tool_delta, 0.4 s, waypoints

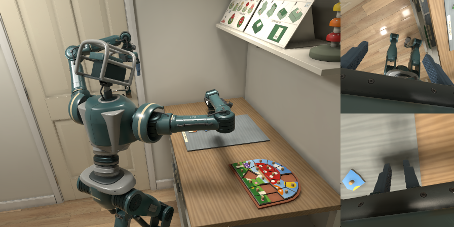R 227 740 1279, 20 98 2, 15 -1 -99, 25. L -272 445 1502, 0 100 0, 86 0 -52, 110. Base. Camera 834, -3 44 90, 100 7 0

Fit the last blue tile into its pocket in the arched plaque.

R450342511494509528500 L500500500 B500500500
